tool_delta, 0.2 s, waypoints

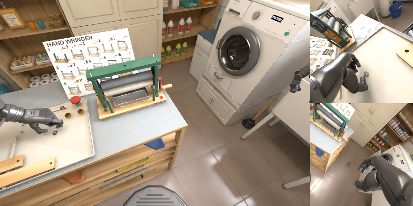R 405 272 257, 0 100 0, -35 0 94, 33, tips 15 23 125, 24 70 126, 6 71 126, -10 40 66, -21 39 60. L -463 568 310, 0 100 0, -92 0 -39, 19, tips 17 -23 106, 17 -70 107, 6 -44 74, -10 -40 67, -21 -39 60. Base. Head 0 50. Camera 1437, 0 77 64, 100 0 0

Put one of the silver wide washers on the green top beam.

R500500500500500500501t500500500r500500500l500500500 L500502511500500500501t500500499i500500500m500501500r500500500l500500500 B500500500
